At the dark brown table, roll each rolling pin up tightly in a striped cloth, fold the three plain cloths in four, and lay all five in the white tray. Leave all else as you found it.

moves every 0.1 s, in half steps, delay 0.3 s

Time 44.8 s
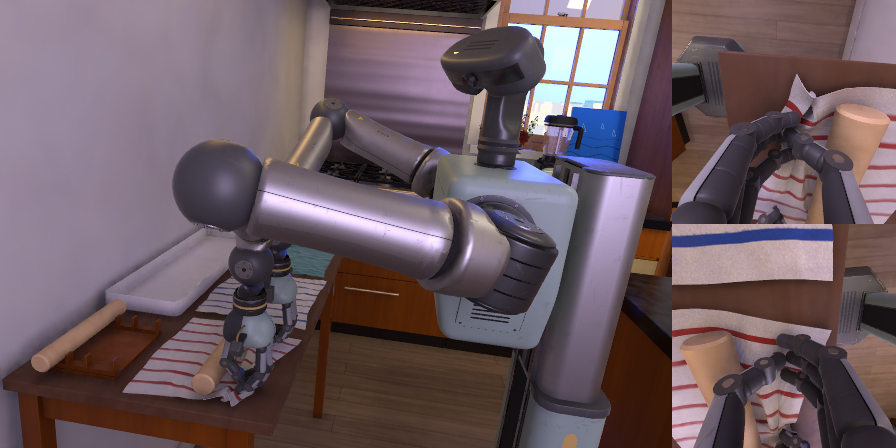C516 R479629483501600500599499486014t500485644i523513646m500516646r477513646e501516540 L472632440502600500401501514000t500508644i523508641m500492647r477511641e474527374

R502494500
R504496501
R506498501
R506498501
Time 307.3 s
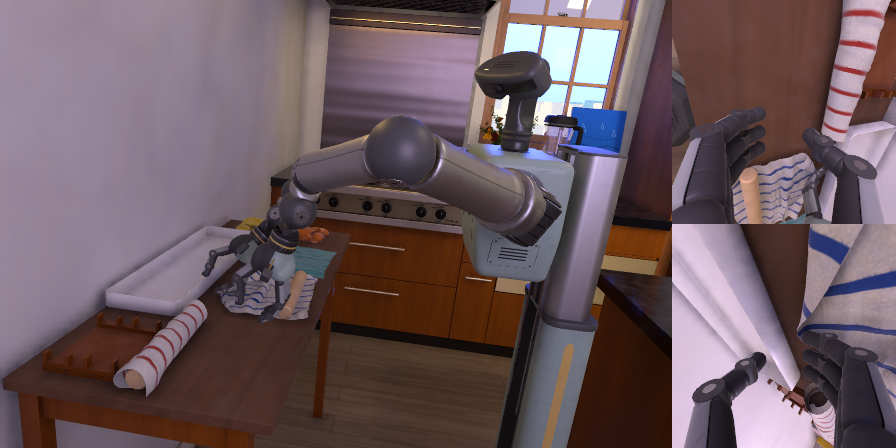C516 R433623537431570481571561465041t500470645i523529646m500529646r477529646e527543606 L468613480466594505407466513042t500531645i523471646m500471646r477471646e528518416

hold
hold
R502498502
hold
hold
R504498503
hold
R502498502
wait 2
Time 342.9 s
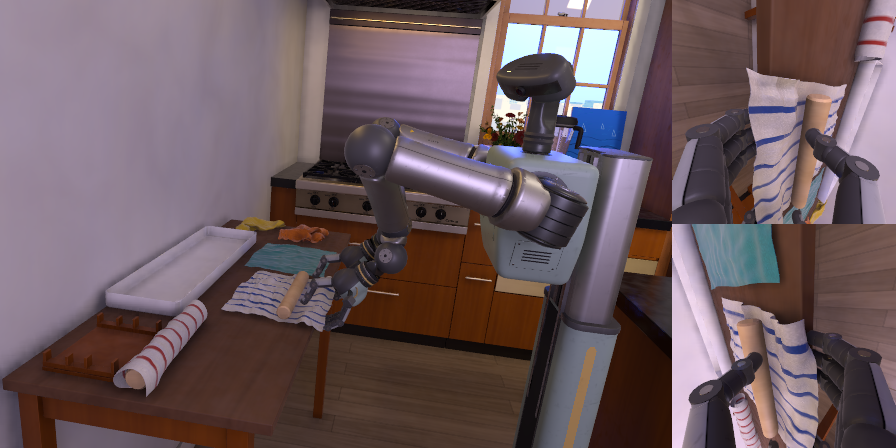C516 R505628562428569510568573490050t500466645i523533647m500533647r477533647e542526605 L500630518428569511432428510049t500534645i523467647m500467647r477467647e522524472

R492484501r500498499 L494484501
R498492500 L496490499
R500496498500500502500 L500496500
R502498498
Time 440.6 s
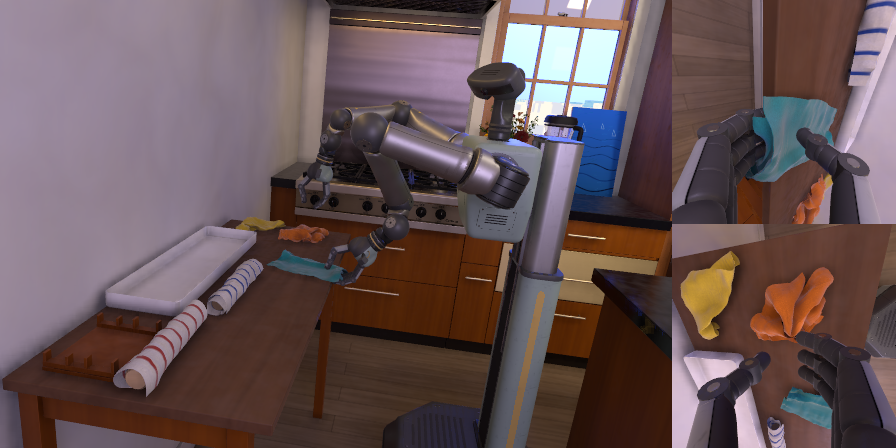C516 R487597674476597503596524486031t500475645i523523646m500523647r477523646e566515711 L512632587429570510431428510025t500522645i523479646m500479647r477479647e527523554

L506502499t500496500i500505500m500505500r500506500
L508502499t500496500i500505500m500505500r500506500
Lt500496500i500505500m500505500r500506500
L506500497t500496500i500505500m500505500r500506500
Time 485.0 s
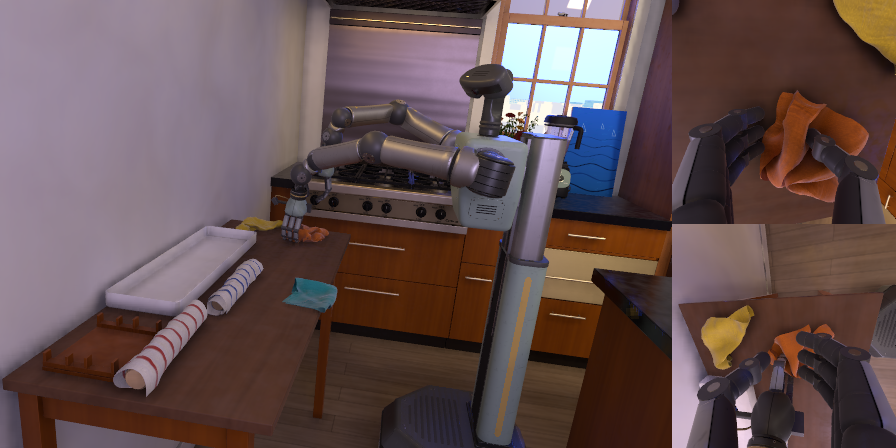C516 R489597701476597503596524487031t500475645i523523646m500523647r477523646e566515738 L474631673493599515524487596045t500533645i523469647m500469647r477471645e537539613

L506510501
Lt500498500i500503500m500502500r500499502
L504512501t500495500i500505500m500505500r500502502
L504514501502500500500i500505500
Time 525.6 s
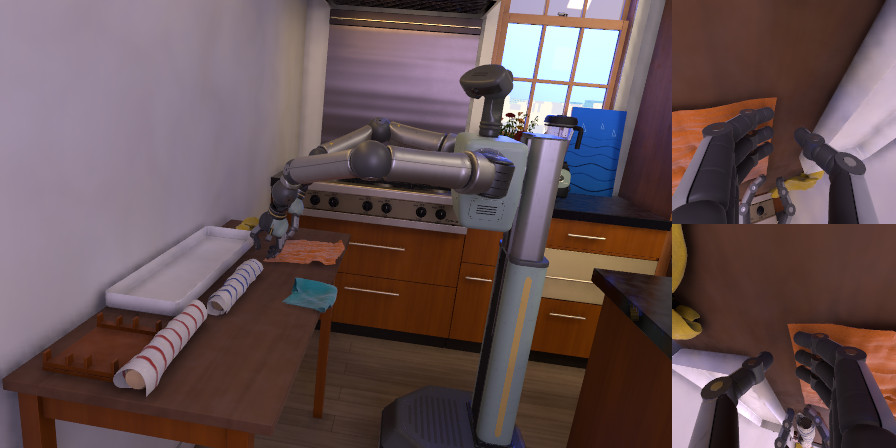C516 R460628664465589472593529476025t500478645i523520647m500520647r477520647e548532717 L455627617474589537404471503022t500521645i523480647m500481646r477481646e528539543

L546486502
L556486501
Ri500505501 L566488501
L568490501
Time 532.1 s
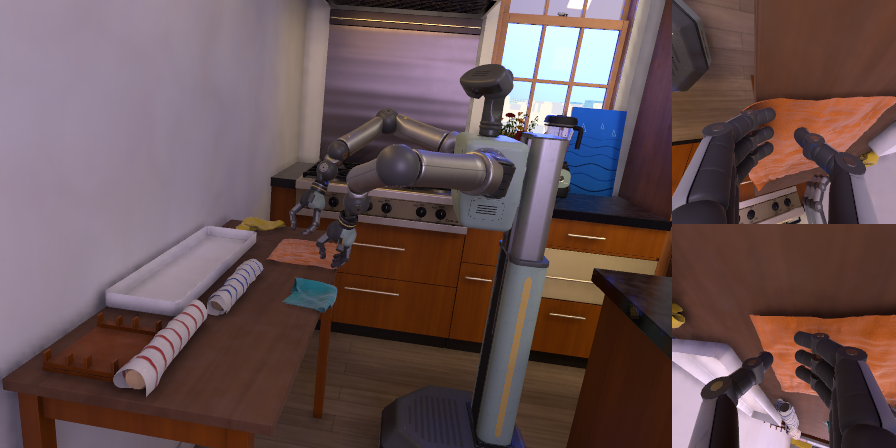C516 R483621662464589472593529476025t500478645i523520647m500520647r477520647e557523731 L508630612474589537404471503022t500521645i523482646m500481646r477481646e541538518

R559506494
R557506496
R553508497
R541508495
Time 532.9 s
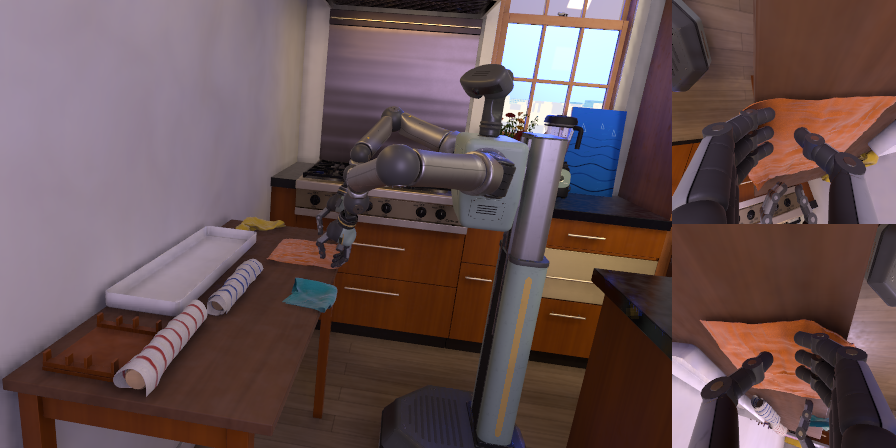C516 R505623660464589472593530476025t500478645i523520647m500520647r477520647e563522738 L508629612474589536404471503022t500521645i523481647m500481646r477481646e541537518

R506512499
R504510501
R502508500
R500506500
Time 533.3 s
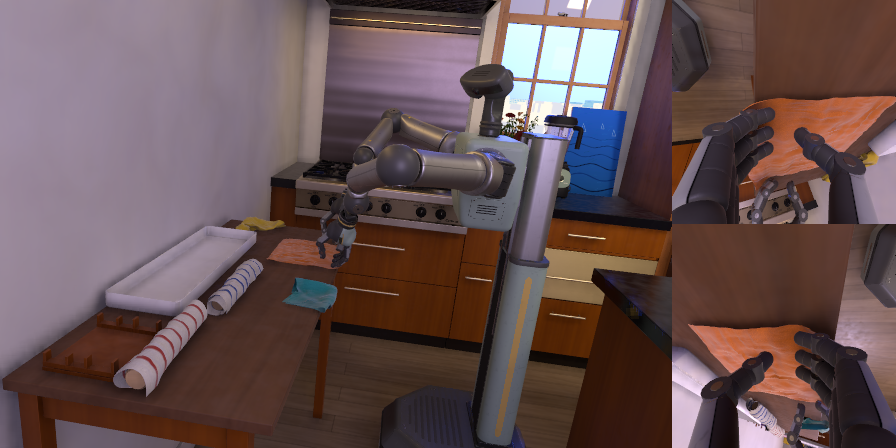C516 R508626660465589472593529476025t500478645i523520647m500520647r477520647e562524738 L508629612474589536404471503022t500521645i523481647m500481646r477481646e541537518

R502506500 Li500492502
R502504500e498512502
Ri500502501e498512502
hold
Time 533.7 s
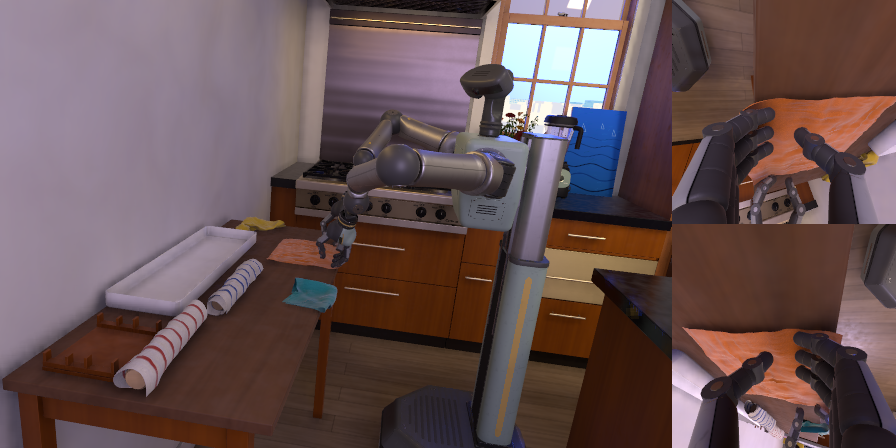C516 R508628659465589472593529476025t500478645i523519646m500520647r477520647e562525738 L508629612474589536404471503022t500521645i523481647m500481646r477481646e541537518

R504502501i500503502e499516504
R508502501i500504502
R510502501 L504504501
R512502500i500506502 L506502499
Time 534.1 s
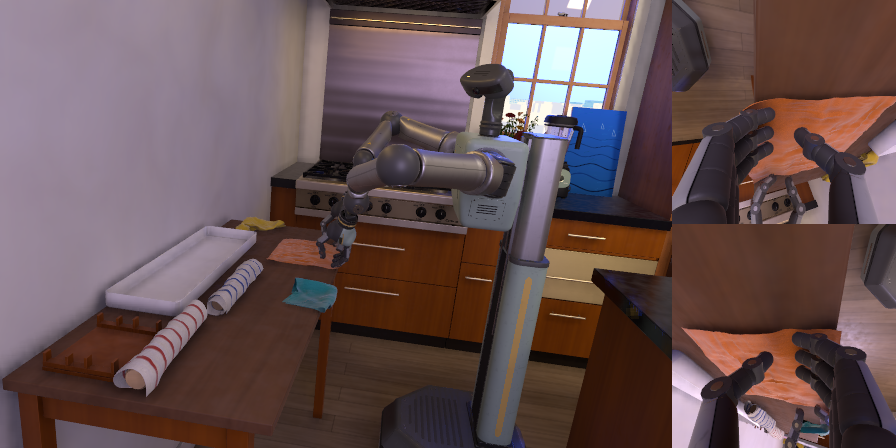C516 R508628659465589472593529476025t500478645i523518646m500520647r477520647e562527739 L508629612474589536404471503022t500521645i523481647m500481646r477481646e541537518

R514502500i500507502 Li500491502
R516502500
R518502500i500508503 L506504501
R520502501i500509503
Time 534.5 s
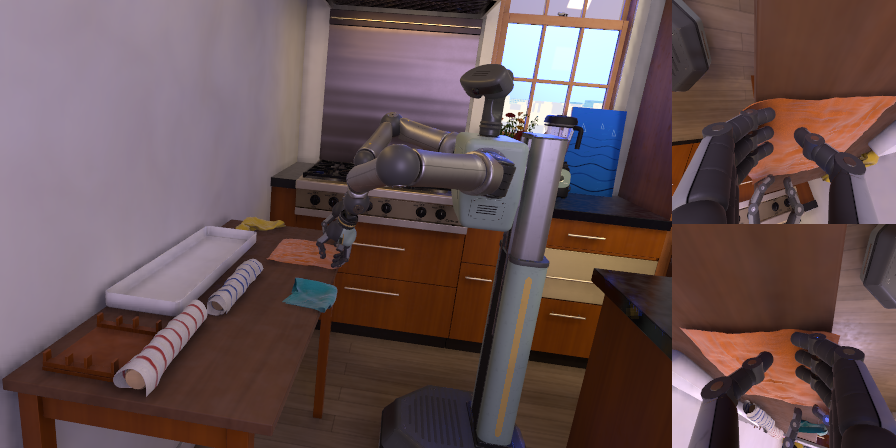C516 R510628659465589472593529476025t500478645i523516646m500520647r477520647e562527740 L509630612474589536404471503022t500521645i523481647m500481646r477481646e541538517

R520502501 L506502501
R514502500i500510503
hold
Ri500510503
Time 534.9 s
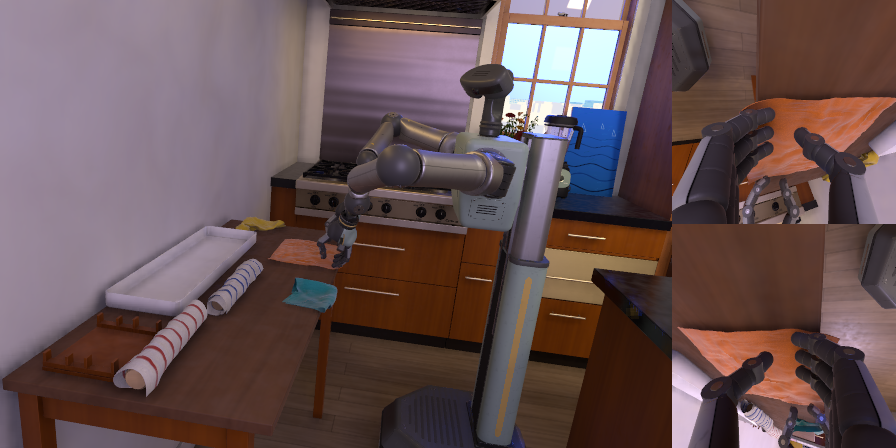C516 R513628659464589472593530476025t500478645i523517646m500520647r477520647e563527741 L509630612474589536404471503022t500521645i523481646m500481646r477481646e541538517

Ri500510502
Ri500511502 Li500492503
hold
R504502501t500498500i500513502m500502500r500502500 L504500501t500503500i500489503m500497501r500497501
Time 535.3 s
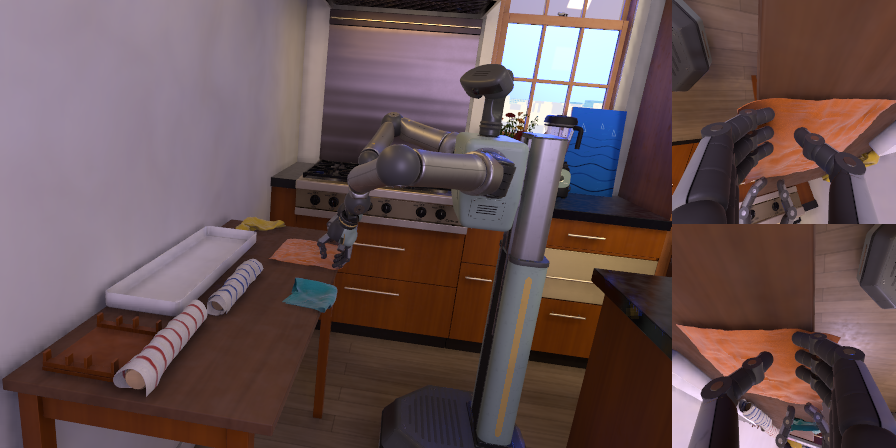C516 R514628659464589472593530476025t500478645i523518646m500520647r477520647e563527741 L509630612474589536404471503022t500521645i523480646m500481646r477481646e541538517

R504494501t500494500i500517502m500505500r500506500 L504492501t500506500i500485502m500494501r500493501
R506486501t500491500i500521501m500509500r500509500 L506486499t500509500i500480501m500491500r500490500
R506484501t500489500i500522500m500511500r500511500 L506484501t500511500i500479499m500489500r500489500
R506484499t500488500i500518498m500511500r500511500 L506484501500500502500t500512500m500488500r500488500
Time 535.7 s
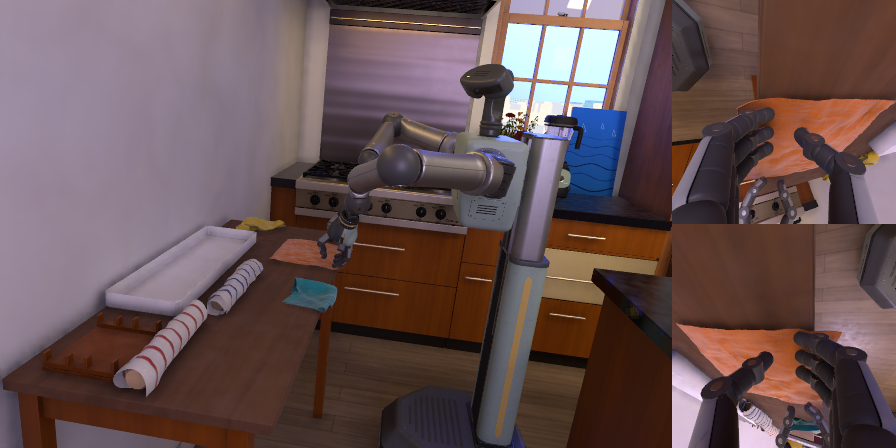C516 R514627659465589472593529476026t500478645i523522647m500521647r477521647e564527741 L509629612474590536404471503025t500522645i523479647m500479646r477480647e541537517

R508488499502502502500i500501499 L506488499497500504500i500499499
R510492499506502503500i500493500 L508492497495498505500i500505499
R514496498511502506500i500491500 L512496498493496509500
R519496496515504510500i500494500 L517496496490496511500i500504500
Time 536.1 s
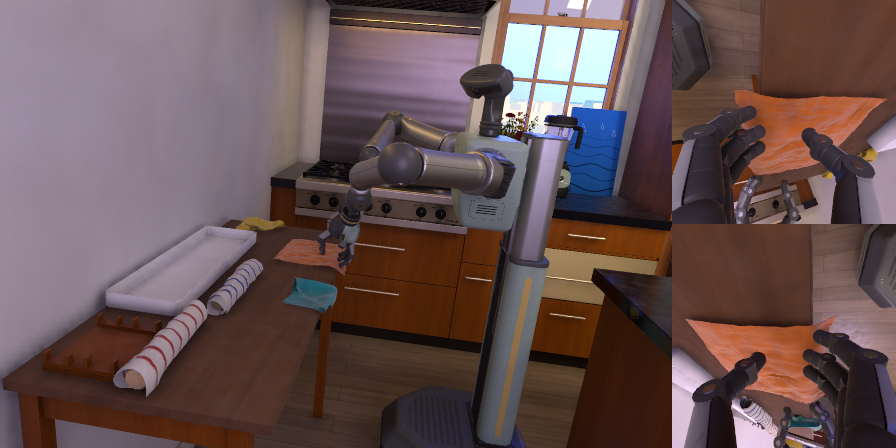C516 R515624659464589472593529476049t500466645i523546647m500533647r477533647e564525741 L510626612474589536405470503048t500533645i523457647m500467647r477467647e542536517

R522498499517504512500 L519496494488496515500i500502500
R524498499517504512500m500501500 L519498492488496517500t500501500
R524498499516504514500 L521498495487496518500
R523498497514504514500 L519498494489496519500
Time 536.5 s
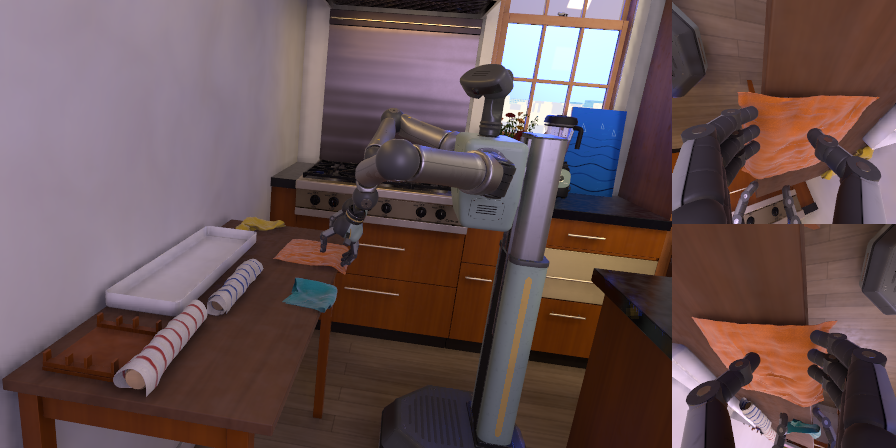C516 R518624659459589481590537477055t500463645i523537647m500535647r477535647e561522735 L512625611466589530407464503055t500537645i523463647m500464647r477464647e540534521

R520498499510504513500e477482446 L517498496494498517500
R518500498508502515500e479488449 L517500496496498516500
R516502500506502515500 L517504496500496516500
R516506500504504517500 L516506498502496516500
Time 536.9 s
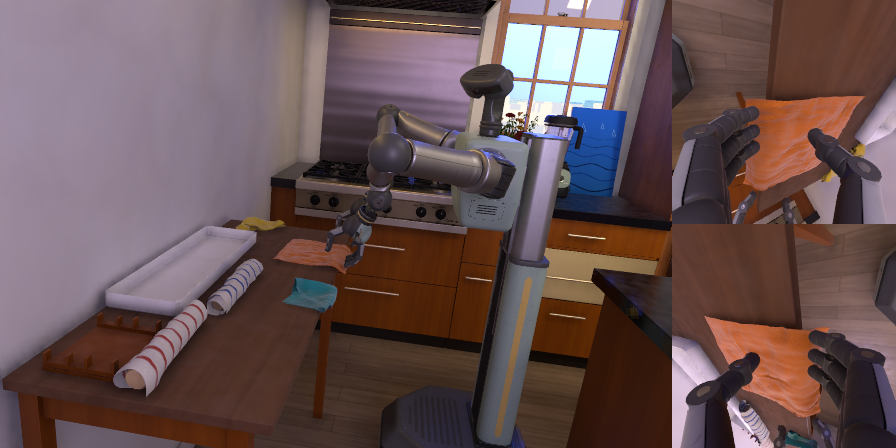C516 R522623658450586492585548479056t500463645i523536647m500536647r477535647e555518724 L516625609454586522413452504055t500537645i523464647m500464647r477464647e536532528

R516510500504504519500 L516508498502498516500
R514512500504504519500 L514512498502498516500e478510545
R514514500504502517500 L514516498502496516500
R510514499502502514500 L512516500502496516500
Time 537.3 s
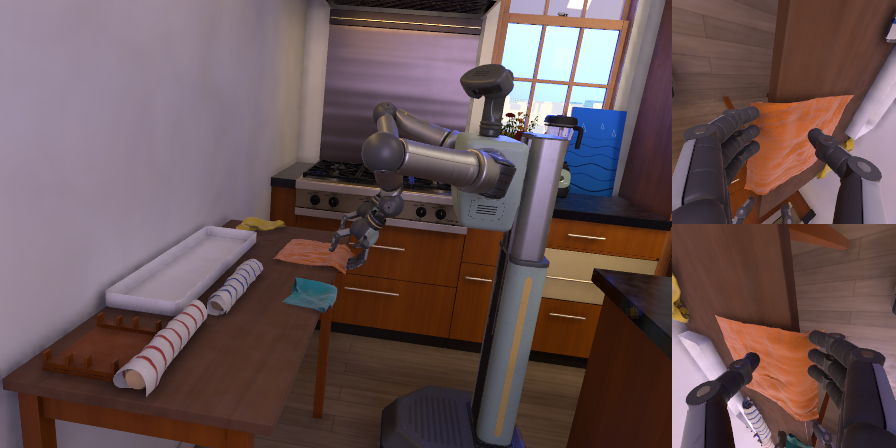C516 R525624658439579496578559479056t500463645i523536647m500536647r477535647e550519712 L519626608443579521419441502055t500537645i523464647m500464647r477464647e532534534

R508516501502502512500e484516425 L510516501502498512500e477512564
R506514501501502510500e489510428 L508514503501500508500e485506554
R504512499e495506447 L504512501e490502543
R502514500502502502500e496506467 L504514503500498502500e496504528
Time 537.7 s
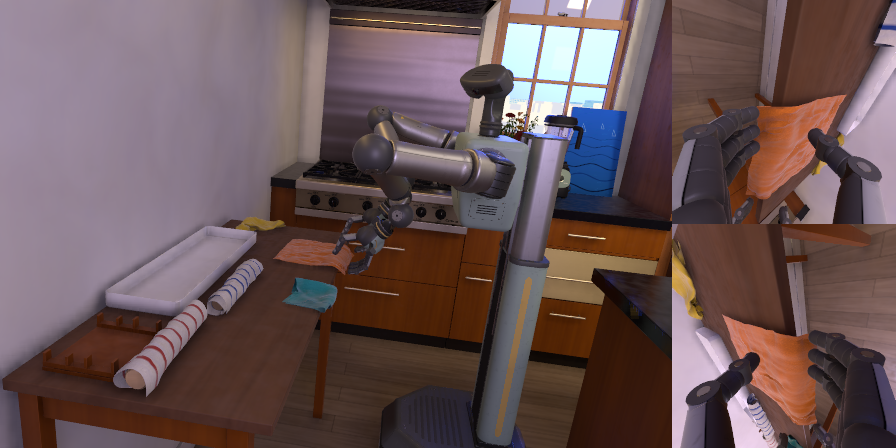C516 R527628658431572498571568479056t500462645i523536647m500536647r477535647e545522695 L521629608433572521427432500055t500537645i523464647m500464647r477464647e527536549

R500514502502500502500e498512484 L502514502500498502500e498510512
R500516502e497516496 L500516502500500502500e499514494
R498516502 L498516502e501516476
R498514500 L498512502e502518468
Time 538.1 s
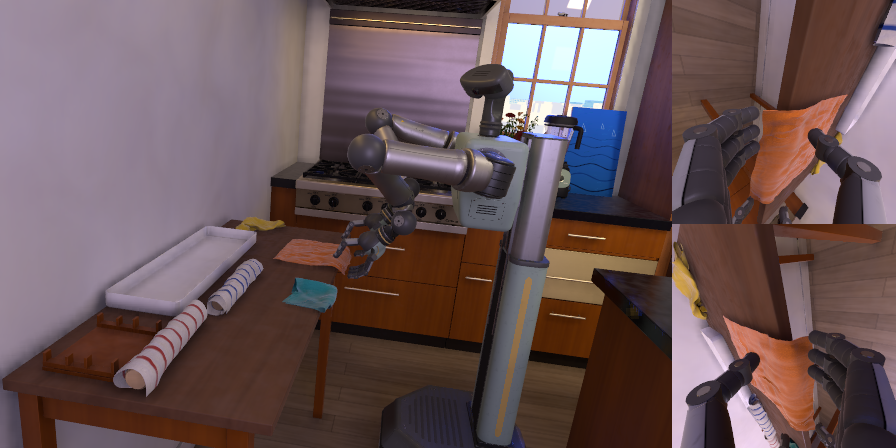C516 R527631658428569499568570479056t500463645i523536647m500536647r477535647e544524686 L521633608431569521429430499055t500537645i523464647m500464647r477464647e526537556

R500508500 Le501512478
R502500500500500502500 L504498503
hold
hold
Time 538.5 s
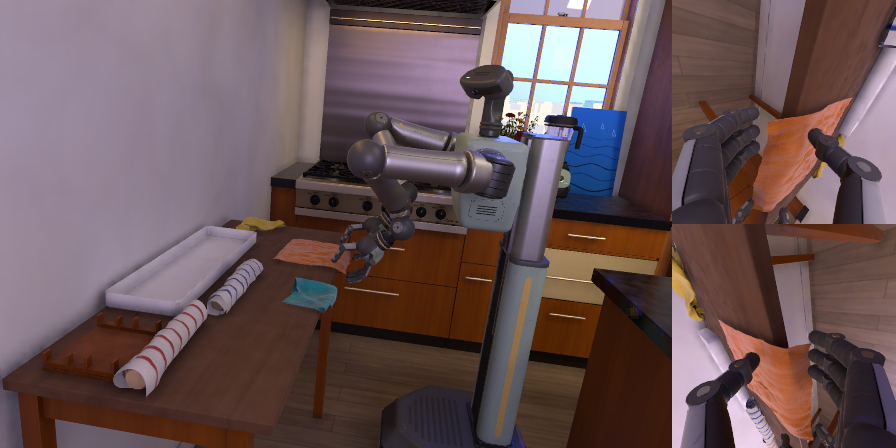C516 R526635658428569499568571479056t500463645i523536647m500536647r477535647e543527687 L519636608431569521429429499055t500537645i523464647m500464647r477464647e526541551

hold
hold
L508498503
hold
hold
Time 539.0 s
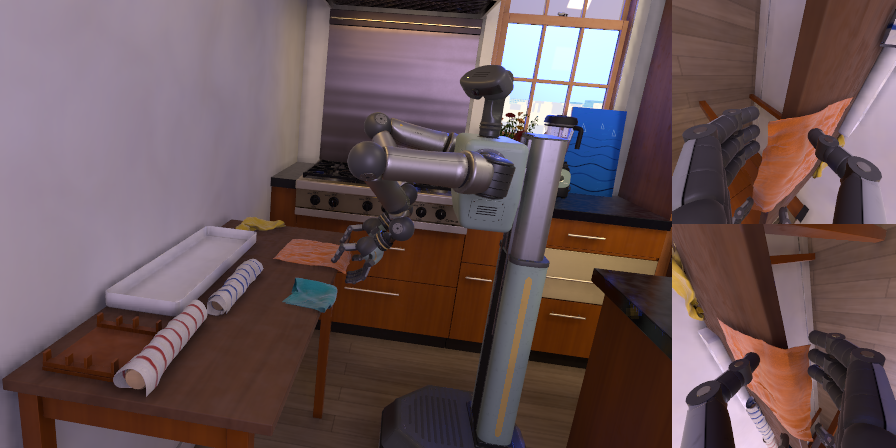C516 R526634658427568499567571479056t500462645i523536647m500536647r477535647e543527686 L519636608431569521429429499055t500537645i523464647m500464647r477464647e526540551

R504498499r500501500 L506498503
R504500497t500496500i500504500m500504500r500504500 L508498503t500504500i500497500m500496500r500496500
R505500495t500492500i500507500m500508500r500508500 L508498503t500508500i500493500m500493500r500493500
R504500497t500489500i500510500m500511500r500511500 L505500505t500511500i500490500m500490500r500490500
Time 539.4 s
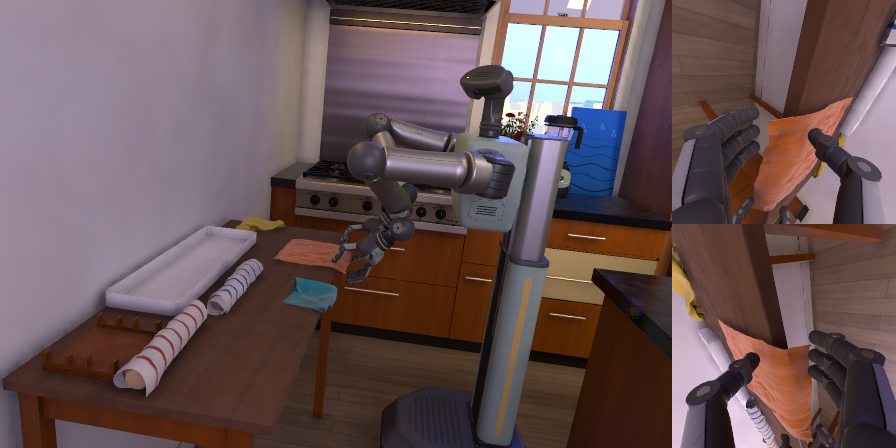C516 R526634658427568499567571479056t500462645i523536647m500536647r477535647e543527686 L520636608431569521429429499055t500537645i523464647m500464647r477464647e526541552

R504500497t500488500i500511500m500512500r500512500 Lt500512500i500488500m500488500r500488500
R502502498t500489500i500510500m500510500r500510500 L506500503t500511500i500490500m500490500r500490500
Rt500493500 L504500503
R502502502 L502502502
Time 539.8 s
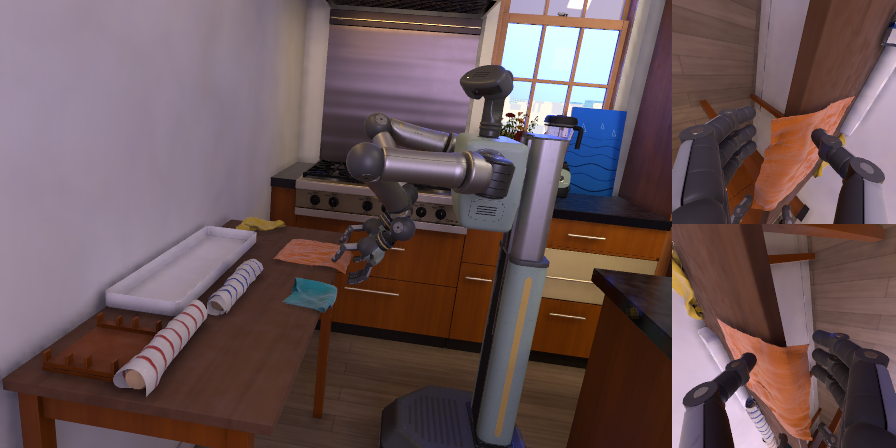C516 R527635657427569499567571479071t500455645i523544647m500544647r477544647e543527685 L520636609431569521429429499070t500545645i523456647m500457647r477457647e526542554

R502504502 L502502500
R500506502 L502504500
R498506502 L500506502e503500480
R498506502 L498506502e505500476
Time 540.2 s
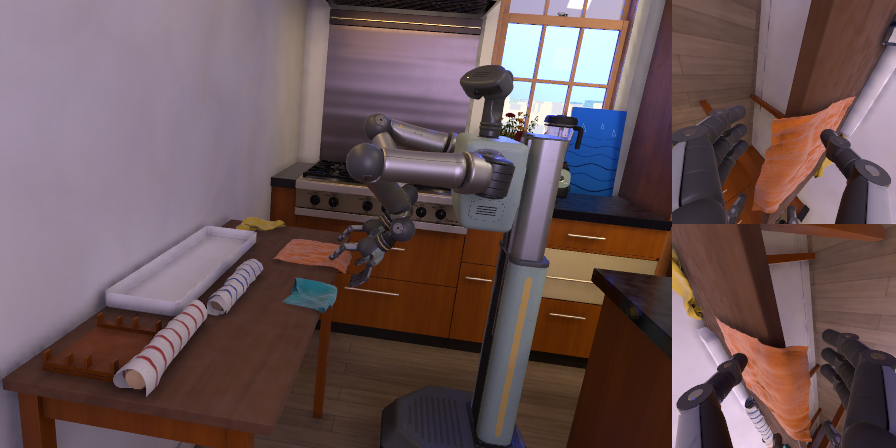C516 R526635657427568499567571479087t500447645i523551647m500552647r477552647e543528685 L520637609431569521429429499086t500553645i523449647m500449647r477449647e526542553

R496506501 L498504502e505500474
R496504501 L498502502e506498473
R494502501 L496500503e505496474
R494502501 L496502503e505496478
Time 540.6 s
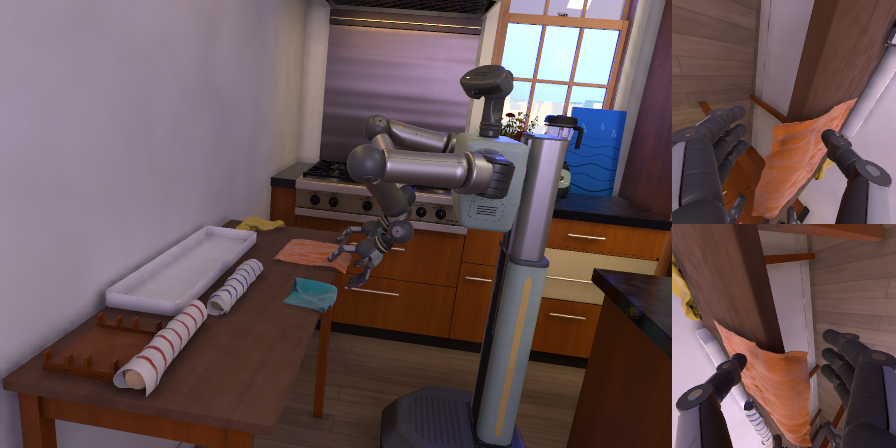C516 R525637658427569499567571479087t500447645i523552647m500552647r477552647e543529687 L519639609431569521429429499087t500554645i523449647m500449647r477449647e527543549

R494502501e498502528 L494500503e505494480
R492500501e497506538 L491498505e504492482
R490500503e498508544 L489498505e504490484
R487500504e502506543 L487498504500500502500e504494488
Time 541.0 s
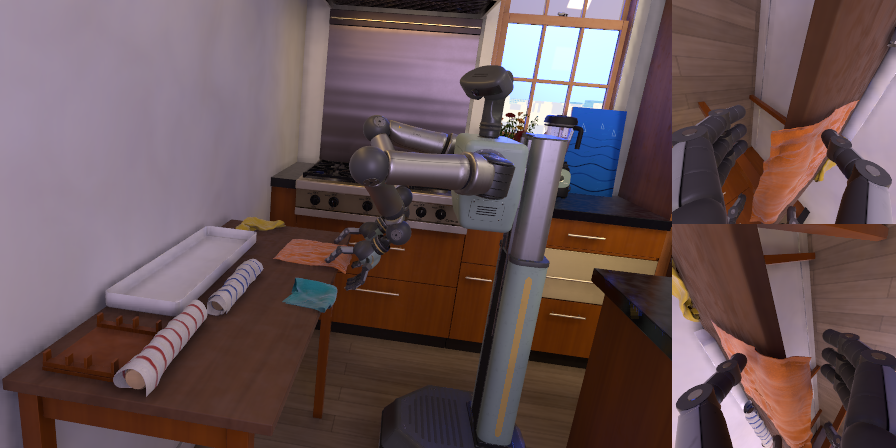C516 R523638658427568499567571479087t500447645i523552647m500552647r477552647e543530691 L517640609431569521429429499087t500554645i523449647m500449647r477449647e528542544

R486500502e505506541 L485496504e504496486
R486498502e505506541 L485496506e506498487
R486498502e507506539 L485496506e506498485
R488496502e507504537 L485494504e506498485
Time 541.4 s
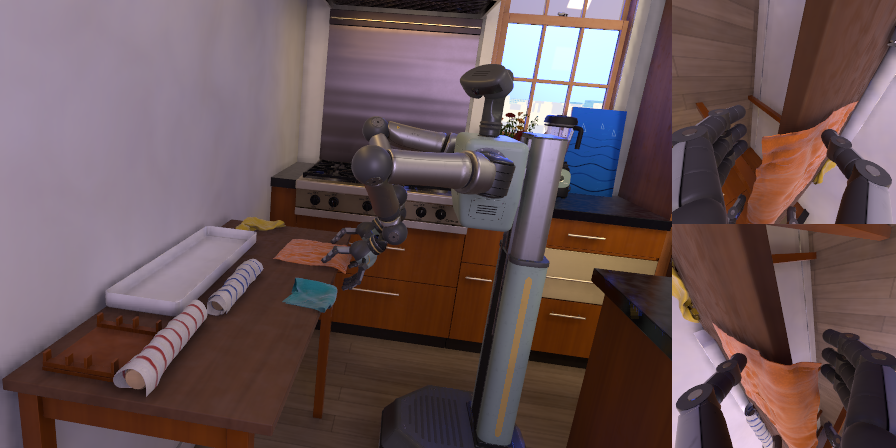C516 R520638659427568500567571479087t500447645i523552647m500552647r477552647e543531699 L514640609430568521430429499087t500554645i523449647m500449647r477449647e529542540

R490492501e508504533 L490492503e506502483
R494490501e506504531 L494490503e506508485
R498490500e507506525 L498488502e506510485
R504486499e506506519 L502484500e506508485
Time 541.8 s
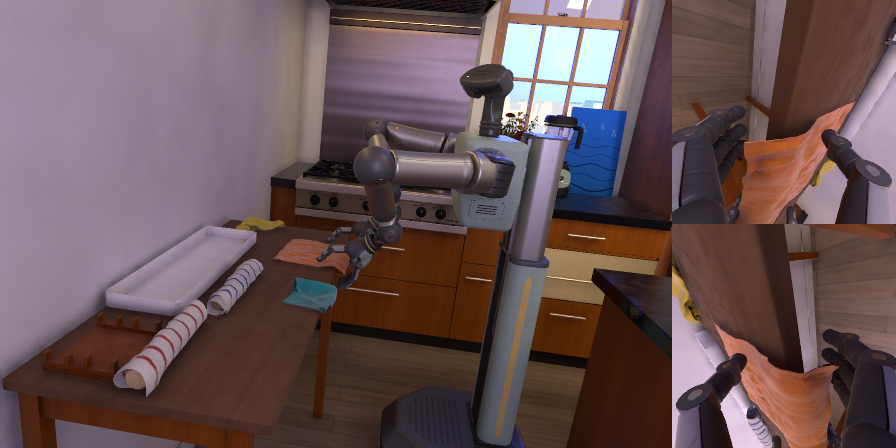C516 R516638659427568500567571479087t500447645i523552647m500552647r477552647e544533706 L510639610430568521430429499087t500554645i523449647m500449647r477449647e530542537

R506482499 L506482501
R506480501 L508480501
R508480501 L508480501
R508480499 L506480501
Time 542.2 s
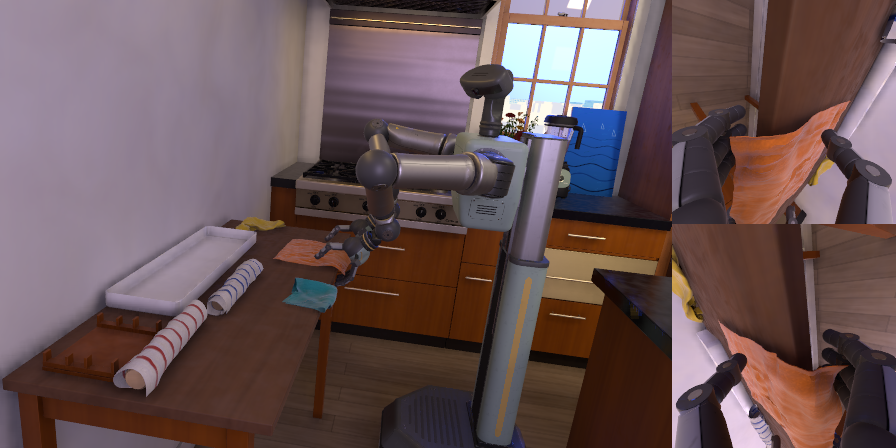C516 R515635659427568499567571479087t500447645i523552647m500552647r477552647e545533709 L509637610430569521430429499087t500554645i523449647m500449647r477449647e532543534

R506482499 L506482501
R506484499 L506482501
R506484501 L506484501
R504486501 L506486501
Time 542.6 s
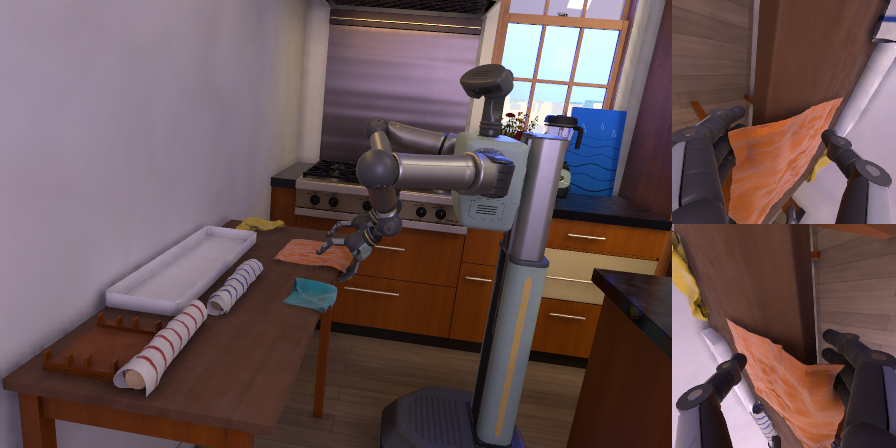C516 R516631659427568499567571479087t500447645i523552647m500552647r477552647e545531709 L510633610430569521430429499087t500554645i523449647m500449647r477449647e531542535

R504486499 L506486501
R506486499 L504486501
L504490501
hold
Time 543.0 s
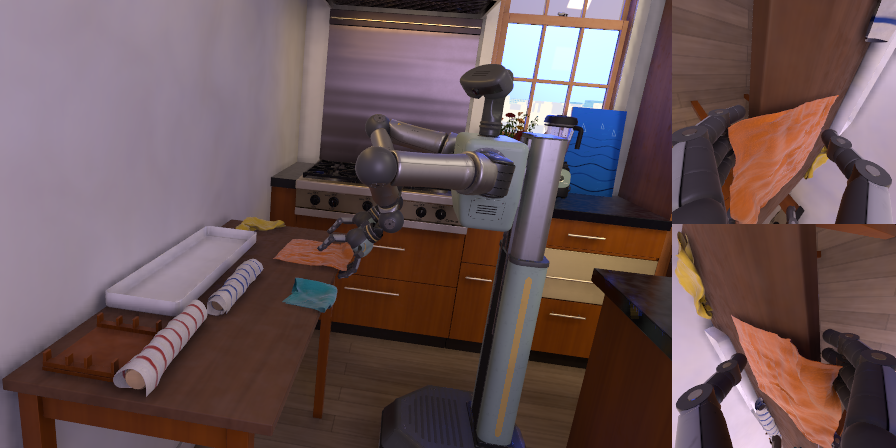C516 R517628659427568499567571479087t500447645i523552647m500552647r477552647e546528709 L511630610430569521430429499087t500554645i523449647m500449647r477449647e531541536

R502498500
hold
Rt500504500i500499500m500499500r500499500 Lt500496500i500501500m500501500
R506500499t500507500i500496500m500496500r500496500 L506500501t500492500i500504500m500504500r500503500
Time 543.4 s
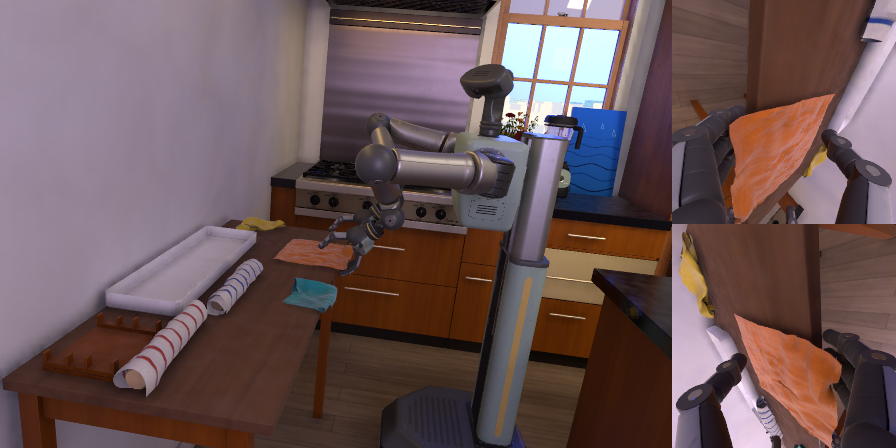C516 R517627659427568499567571479087t500447645i523552647m500552647r477552647e546528708 L511629610430569521430429499087t500554645i523449647m500449647r477449647e531540537

R508502499 L508500501t500493500
R510502499t500503500i500496500m500496500r500496500 L508500503t500497500i500504500m500504500
R508500497i500495500m500496500r500496500 L508500503i500504500m500505500r500504500
R508500497m500496500r500496500 L508500501i500504500
R508502499t500501500i500495500m500496500r500495500 L508502501t500499500i500505500m500505500r500504500
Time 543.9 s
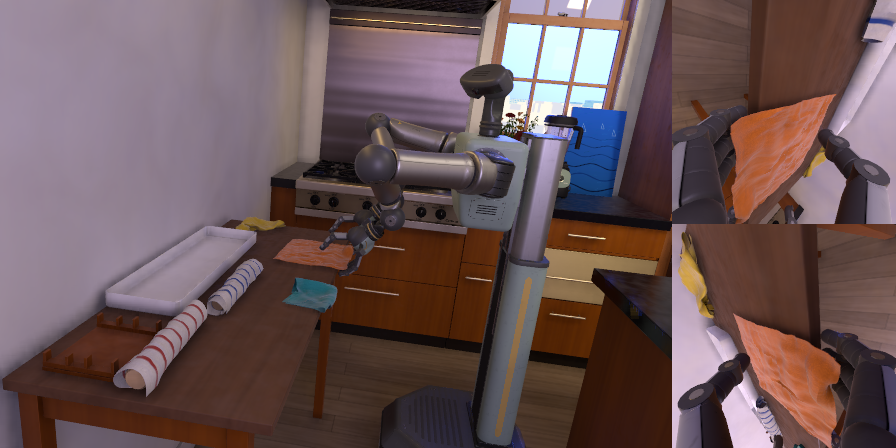C516 R518628659427568499567571479079t500452645i523549647m500549647r477549647e546528707 L512629610430568521430429499078t500548645i523452647m500452647r477451647e530541538

R508502499t500502500i500495500m500496500r500495500 Lt500497500i500505500m500505500r500504500
R508500499t500503500i500495500m500495500r500495500 L508500503i500505500m500505500r500504500
R508500499t500503500i500495500m500495500r500495500 L508500501t500497500i500505500m500505500r500504500
R508502499t500503500i500495500m500495500r500495500 L508500501t500497500i500505500m500505500r500504500
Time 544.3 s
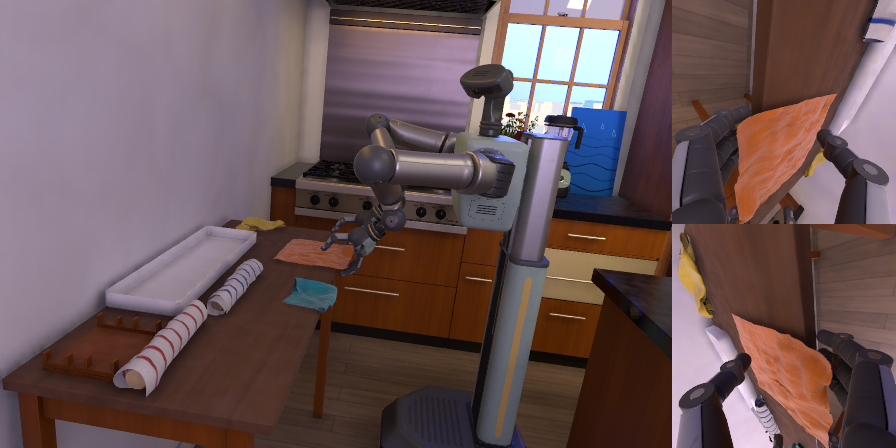C516 R519628658427568499567571479075t500452645i523544647m500545647r477544647e545529705 L513630610430568521430429499073t500548645i523456647m500457647r477454647e530541539

R508500497t500504500i500495500m500495500r500495500e499490490 L508500501t500496500i500505500m500505500r500505500
R508500497t500505500i500495500m500495500r500495500e499484480 L508500503t500496500i500505500m500505500
R508500499i500495500m500495500r500495500e499484478 L508500501t500496500i500505500m500505500r500505500
R508500499t500505500i500495500m500495500r500495500e500486484 L508500501t500495500i500505500m500505500r500505500
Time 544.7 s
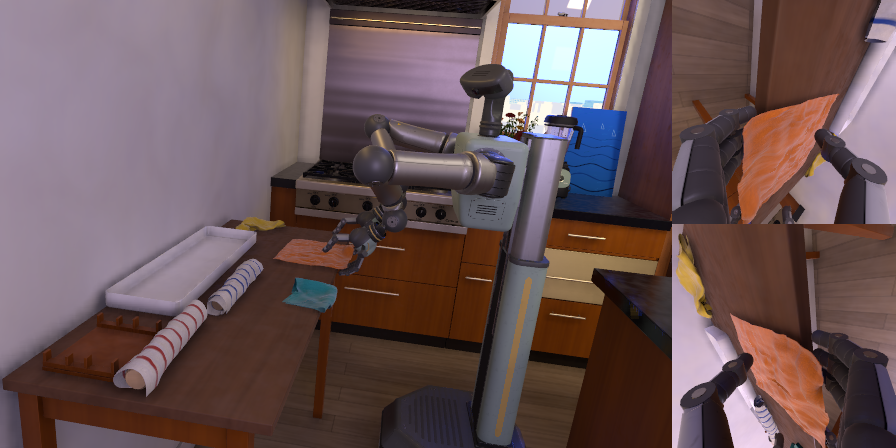C516 R520629658427568499567571479066t500455645i523538647m500539647r477538647e544528703 L514630610430568521430429499065t500545645i523462647m500462647r477459647e529542540

R508500499t500505500i500495500m500495500r500495500e500494488 L508500501t500495500i500505500m500505500r500505500
R510502499t500505500i500495500m500494500r500495500 L508500503t500495500i500505500m500505500r500506500
R508502499t500505500i500494500m500494500r500494500 L508500503t500495500i500506500m500506500r500506500
R508500499t500505500i500494500m500494500r500494500 L508500503t500495500i500506500m500506500r500506500
